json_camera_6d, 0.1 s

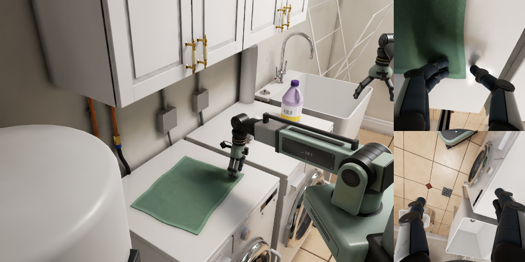R 778 -152 1530, 1 87 50, -97 -11 21, 126, tips 0 -75 146, 12 74 147, -12 74 147. L 175 176 1511, 1 86 50, 51 -44 74, 39, tips 0 29 145, 12 -28 146, -12 -27 146. Camera 931, -1 -87 -50
{"right": {"position": [0.778, -0.152, 1.530], "rotation": [-0.242, 0.489, -0.838, -0.970, -0.114, 0.213], "gripper": 0.126, "thumb": [0.000, -0.075, 0.146], "index": [0.012, 0.074, 0.147], "middle": [-0.012, 0.074, 0.147]}, "left": {"position": [0.175, 0.176, 1.511], "rotation": [-0.863, -0.249, 0.440, 0.506, -0.436, 0.744], "gripper": 0.039, "thumb": [0.000, 0.029, 0.145], "index": [0.012, -0.028, 0.146], "middle": [-0.012, -0.027, 0.146]}}

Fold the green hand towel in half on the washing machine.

{"right": {"position": [0.777, -0.152, 1.530], "rotation": [-0.242, 0.489, -0.838, -0.970, -0.114, 0.213], "gripper": 0.126, "thumb": [0.000, -0.075, 0.146], "index": [0.012, 0.074, 0.147], "middle": [-0.012, 0.074, 0.147]}, "left": {"position": [0.175, 0.178, 1.511], "rotation": [-0.862, -0.249, 0.440, 0.506, -0.437, 0.744], "gripper": 0.031, "thumb": [0.000, 0.025, 0.145], "index": [0.012, -0.023, 0.146], "middle": [-0.012, -0.022, 0.146]}}
